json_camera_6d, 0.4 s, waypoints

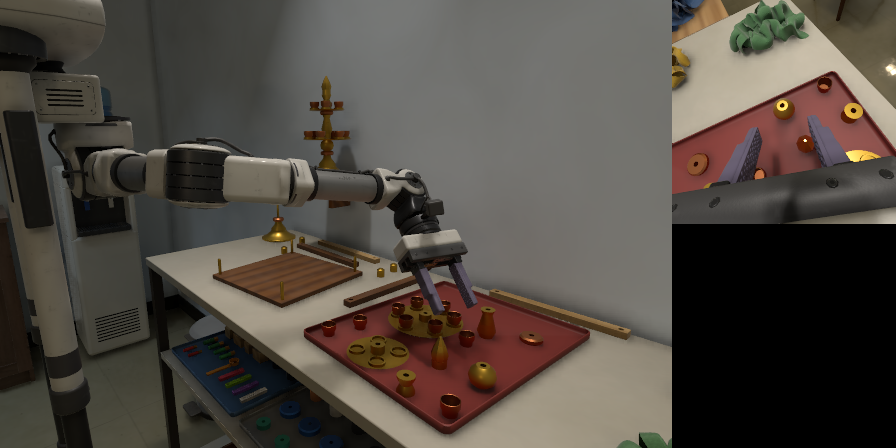R 188 126 675, 29 84 -47, -92 10 -39, 55. Base. Camera 387, -1 -97 -22
{"arm": {"position": [0.188, 0.126, 0.675], "rotation": [0.282, -0.541, -0.793, -0.915, 0.097, -0.391], "gripper": 0.055}, "base": [0.000, 0.000, 0.000]}

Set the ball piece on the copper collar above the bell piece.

{"arm": {"position": [0.222, 0.181, 0.627], "rotation": [0.180, -0.534, -0.826, -0.964, 0.072, -0.257], "gripper": 0.055}, "base": [0.000, 0.000, 0.000]}
